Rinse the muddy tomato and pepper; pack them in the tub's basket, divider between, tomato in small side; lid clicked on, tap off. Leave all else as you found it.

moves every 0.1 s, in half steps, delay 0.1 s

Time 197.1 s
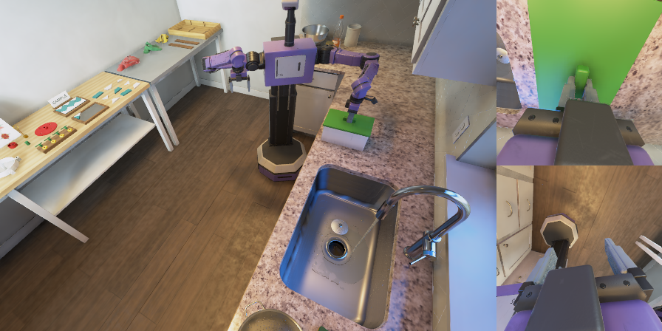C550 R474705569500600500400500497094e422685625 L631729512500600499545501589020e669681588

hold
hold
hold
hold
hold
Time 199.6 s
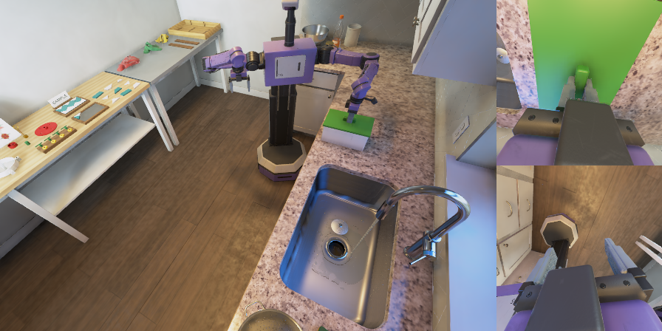C550 R474705569500600500400500497094e422685625 L631729512500600499545501589022e669681588

hold
hold
L500498500
L500466500e496490499
L499428502e494474500
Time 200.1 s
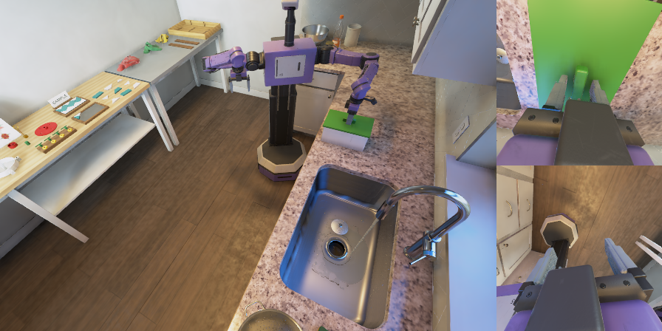C550 R474705570500600500400500497094e422685625 L631730513500600499545501589047e669681588

L501400511e495464503
L506390524500498500500e501454513
L515396552500494500500e520458534
L525402577500490500500
L533416602502486501500
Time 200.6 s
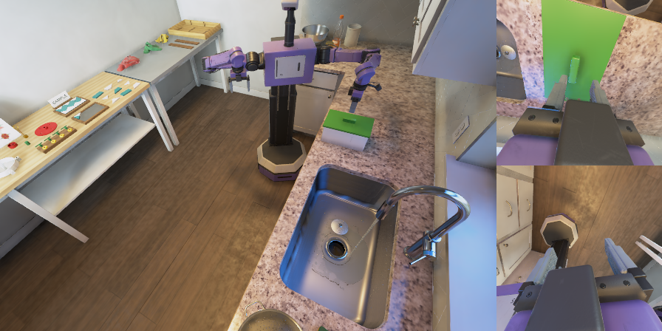C550 R474705570500600500400500497094e422686625 L632710517500600499544501590047e669675590

L536428617502484501500
L537446627502482501500
L538462632502482501500
L540478632502480501500
L537490626504482501500
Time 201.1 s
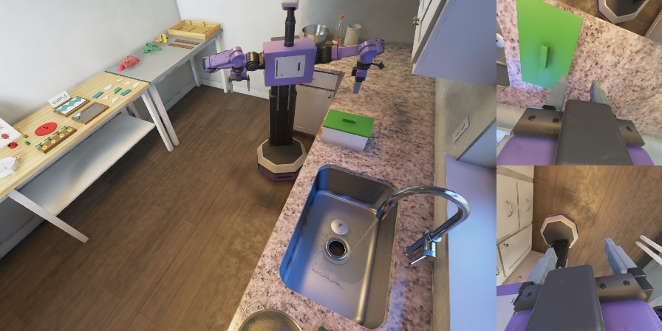C550 R474705570500600500400500497094e422686625 L640697542500600498533502594047e680670608

L528498592
L515500554504494499500
L505502520
hold
hold
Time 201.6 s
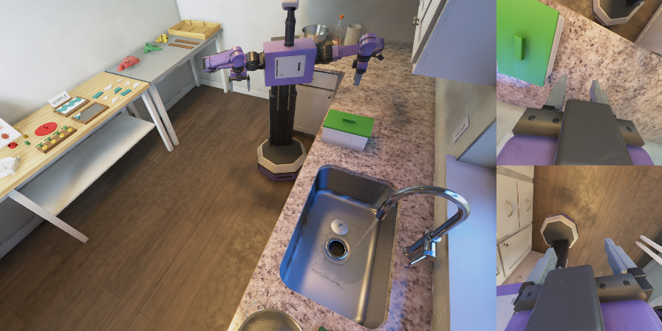C550 R474704570500600500400500497094e422686625 L644696557500600499526501597047e686674622

L501500502
hold
hold
hold
hold
